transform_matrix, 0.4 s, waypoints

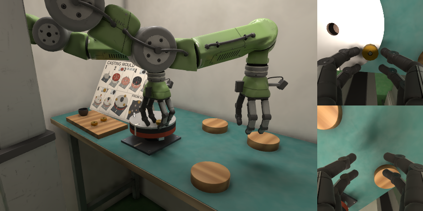R 372 -429 140, 0 0 -100, -84 -55 0, 49, tips 18 -33 147, 18 33 146, -18 33 147, -18 -32 147. L 321 -133 109, 0 0 -100, -13 -99 0, 37, tips 18 26 146, 18 -26 146, -18 -26 146, -18 26 146. Base. Camera -304 -528 406, 81 50 -30, 52 -85 -2
right matrix: 0.549 -0.836 0.000 0.372 -0.836 -0.549 0.001 -0.429 -0.001 0.000 -1.000 0.140; gripper: 0.049; thumb: 0.018 -0.033 0.147; index: 0.018 0.033 0.146; middle: -0.018 0.033 0.147; ring: -0.018 -0.032 0.147
left matrix: 0.992 -0.126 -0.003 0.321 -0.126 -0.992 0.002 -0.133 -0.003 -0.001 -1.000 0.109; gripper: 0.037; thumb: 0.018 0.026 0.146; index: 0.018 -0.026 0.146; middle: -0.018 -0.026 0.146; ring: -0.018 0.026 0.146
base: 0.000 0.000 0.000

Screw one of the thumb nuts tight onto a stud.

right matrix: 0.549 -0.836 0.000 0.372 -0.836 -0.549 0.000 -0.429 0.000 0.000 -1.000 0.140; gripper: 0.050; ring: -0.018 -0.033 0.147
left matrix: 0.957 -0.289 -0.004 0.321 -0.289 -0.957 0.004 -0.131 -0.005 -0.003 -1.000 0.109; gripper: 0.026; thumb: 0.018 0.022 0.146; index: 0.018 -0.023 0.146; middle: -0.018 -0.024 0.146; ring: -0.018 0.023 0.146
